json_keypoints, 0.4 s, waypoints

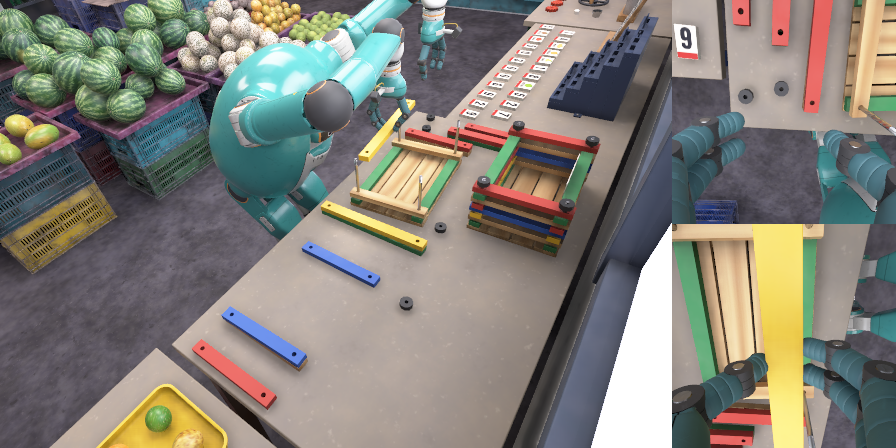R 373 -27 987, 0 -1 -100, -100 3 0, 22, tips 0 -19 144, 12 20 146, -12 20 146. L 394 254 1020, 0 0 -100, -15 -99 0, 61, tips 0 40 145, 12 -39 147, -12 -39 147. Base. Camera 745 -940 1585, -39 61 -69, 89 45 -10
{"right": {"points": [373.0, -26.2, 1107.1, 394.0, -27.8, 987.1, 352.0, -26.5, 987.1], "thumb": [0.0, -19.4, 144.5], "index": [11.5, 19.8, 146.1], "middle": [-11.5, 19.6, 146.1]}, "left": {"points": [394.5, 254.5, 1139.5, 387.9, 214.2, 1019.6, 400.0, 294.7, 1019.5], "thumb": [0.0, 39.9, 145.0], "index": [11.5, -38.5, 146.7], "middle": [-11.5, -38.5, 146.7]}, "base": [0.0, 0.0, 0.000]}

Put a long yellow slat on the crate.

{"right": {"points": [371.2, -18.5, 1107.1, 384.7, -20.0, 987.1, 357.7, -18.2, 987.1], "thumb": [0.0, 1.7, 135.4], "index": [11.5, 1.3, 139.2], "middle": [-11.5, 1.2, 138.9]}, "left": {"points": [394.0, 254.4, 1139.8, 387.3, 213.9, 1019.8, 399.7, 294.9, 1019.7], "thumb": [0.0, 40.2, 145.0], "index": [11.5, -39.1, 146.7], "middle": [-11.5, -39.1, 146.7]}, "base": [0.0, 0.1, 0.000]}
